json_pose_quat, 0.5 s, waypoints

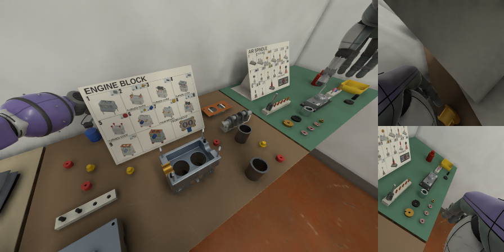R 469 -335 1144, 0 0 -100, 50 -87 0, 96, tips 15 -12 123, 21 106 124, 4 106 125, -13 107 122. L 674 318 827, 37 2 -93, -43 89 -15, 29, tips 15 -16 124, 15 -77 126, 6 -43 74, -10 -41 66. Base. Head 0 45. Camera 182 0 1265, 71 0 -71, 0 -100 0
{"right": {"position": [0.469, -0.335, 1.144], "rotation": [0.000, -0.966, -0.258, 0.000], "gripper": 0.096, "thumb": [0.015, -0.012, 0.123], "index": [0.021, 0.106, 0.124], "middle": [0.004, 0.106, 0.125], "ring": [-0.013, 0.107, 0.122]}, "left": {"position": [0.674, 0.318, 0.827], "rotation": [0.187, -0.233, 0.954, -0.035], "gripper": 0.029, "thumb": [0.015, -0.016, 0.124], "index": [0.015, -0.077, 0.126], "middle": [0.006, -0.043, 0.074], "ring": [-0.010, -0.041, 0.066]}, "base": [0.000, 0.000, 0.000], "head": [0.000, 0.785]}

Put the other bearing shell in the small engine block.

{"right": {"rotation": [-0.001, -0.966, -0.257, -0.001]}, "left": {"position": [0.674, 0.318, 0.821], "gripper": 0.023, "thumb": [0.015, -0.021, 0.124], "index": [0.015, -0.072, 0.126], "middle": [0.007, -0.043, 0.073]}, "head": [0.000, 0.783]}
